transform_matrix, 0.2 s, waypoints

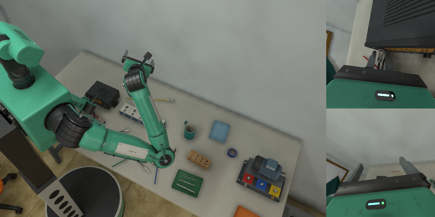R 495 -182 1518, 71 63 -31, 54 -77 -34, 110. L 420 303 847, 35 72 -60, 18 -68 -71, 27. Base. Camera -119 -868 2388, 45 39 -81, 68 -74 2
right matrix: 0.458 0.540 0.706 0.495 -0.073 -0.769 0.635 -0.182 0.886 -0.342 -0.313 1.518; gripper: 0.110
left matrix: 0.918 0.182 0.353 0.420 -0.142 -0.679 0.720 0.303 0.371 -0.711 -0.597 0.847; gripper: 0.027
base: 0.000 0.000 0.000

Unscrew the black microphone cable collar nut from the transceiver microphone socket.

right matrix: 0.457 0.540 0.707 0.495 -0.073 -0.769 0.635 -0.181 0.886 -0.341 -0.313 1.518
left matrix: 0.919 0.181 0.352 0.420 -0.140 -0.684 0.716 0.303 0.370 -0.707 -0.603 0.847; gripper: 0.000
